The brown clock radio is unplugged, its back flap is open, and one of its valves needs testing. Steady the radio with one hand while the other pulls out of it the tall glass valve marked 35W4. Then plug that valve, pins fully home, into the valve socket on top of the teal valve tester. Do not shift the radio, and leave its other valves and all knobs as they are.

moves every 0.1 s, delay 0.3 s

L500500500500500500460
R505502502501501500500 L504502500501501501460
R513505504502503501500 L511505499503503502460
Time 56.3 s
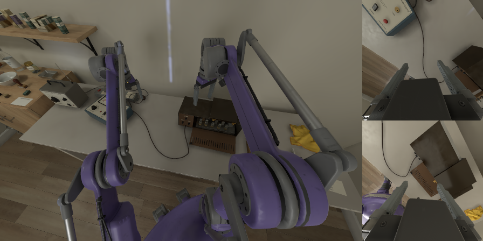C555 R527619359500600500583500556080e533556255 L435630369500600500583500556080e452591271

R524509507503506502500 L522509497506506504460
R535514510505509503500 L532513496509509505470
R541519512506511503500 L538515494511511505500
R543521513507512503500 L540516493512511506500
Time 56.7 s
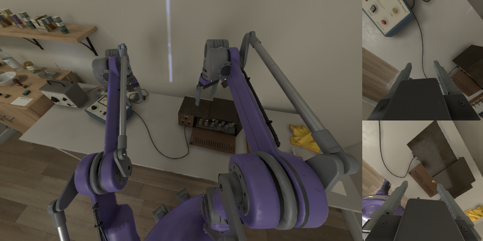C555 R531620360499600502585500553080e533556255 L439632369498600503585500553053e454586267

R541524513507512503500 L541515493512511505500
R540527513507512502500 L541515493512511504500
R536531512507512502500 L541515492512511504500
R531534510507511501500 L542515492512512504500
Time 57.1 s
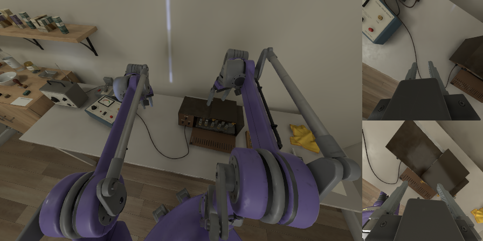C555 R548629366495599512593500538080e531556257 L456639366491597521592500539030e459571251

R523533507505508500500 L542514492513512503500
R514530504502504500500 L542514492513511502500
R507523502 L543514492513511501500
R503515501 L543515492513512501500
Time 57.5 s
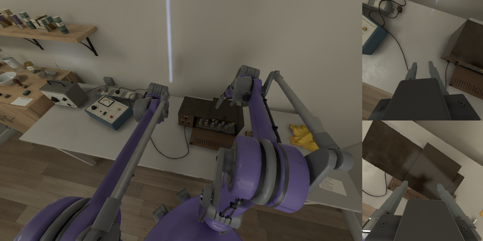C555 R563643371495597523598500522080e532556261 L474645363491591541598500522030e463564239

R500508500 L543515493513512500500
L544514493513511500500
R500501500 L544514493513511499500
L544515494512512499500
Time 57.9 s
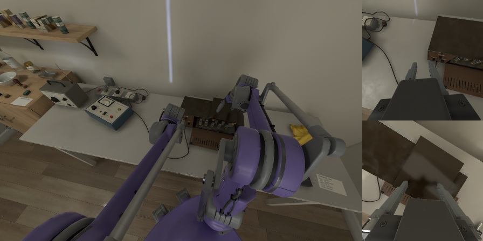C555 R566652372495597524598500520080e534557266 L493652359497580560600500504030e465561233

L544517495512512498500
L544517497513512497500
L542518499510509498500
L539521502504504499500
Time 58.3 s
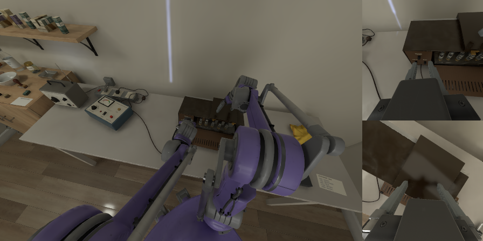C555 R566653372495597524598500520080e534557267 L510658357508569572599500489030e468562235

L533521506
L524519509500501500500
L514514510
L507509508
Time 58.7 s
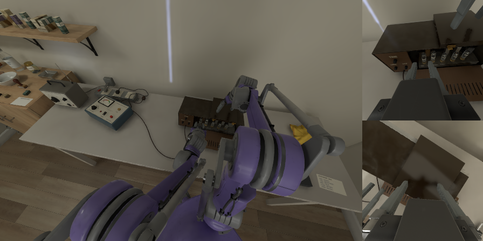C555 R566653372495597524598500520080e534557266 L531667357519557580597500477030e476567244

L503505505
L501502503
L500501502
L500501502
